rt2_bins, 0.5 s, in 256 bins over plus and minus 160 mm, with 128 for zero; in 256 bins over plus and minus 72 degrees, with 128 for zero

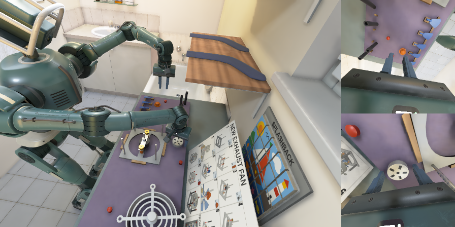R 626 -8 33, 5 17 -98, -97 25 0, 76. L 504 228 189, 0 1 -100, -99 -10 0, 26. Base. Camera 622 -532 675, -6 75 -66, 99 15 7

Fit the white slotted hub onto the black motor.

0 128 128 128 128 128 128 157 128 128 128 128 128 128 195 128 128 128
